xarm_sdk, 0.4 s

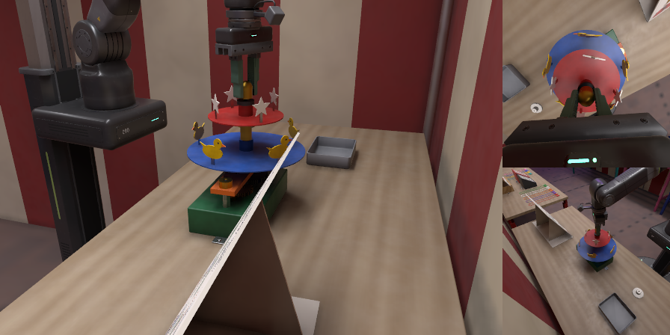R 586 -162 255, 0 0 -100, -35 -94 0, 29. Base. Camera 959 -911 426, -40 83 -38, 90 43 -1
arm.set_servo_cartesian([585.7, -161.8, 254.7, -180.0, -0.1, -20.6])
arm.set_gripper_position(220)
base.move(0.0, 0.0, 0.0)

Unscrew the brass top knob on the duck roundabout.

arm.set_servo_cartesian([585.6, -161.8, 258.1, -180.0, 0.0, -20.5])
arm.set_gripper_position(329)
